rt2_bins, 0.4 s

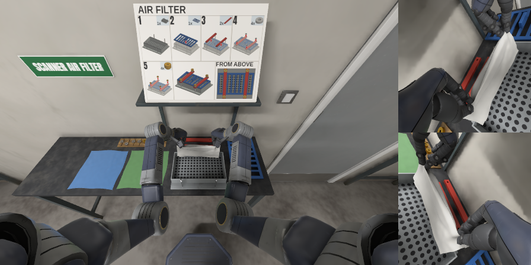R 570 -93 163, 0 0 -100, 82 58 0, 0, tips 13 39 126, 20 52 126, 5 52 127, -13 47 122, -28 49 109. L 570 96 163, 0 0 -100, -82 57 0, 0, tips 16 -36 125, 21 -49 125, 4 -49 125, -13 -47 121, -28 -49 109. Base. Head 0 49. Camera 112 0 789, 66 0 -75, 0 -100 0

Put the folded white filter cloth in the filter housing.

0 134 128 116 128 128 128 255 128 128 128 128 128 128 128 128 128 128 128 128 128 128 128 134 129 115 128 128 128 255 128 128 128 128 128 128 128 128 128 128 128 128 128 128 128 128 128 128 128 128
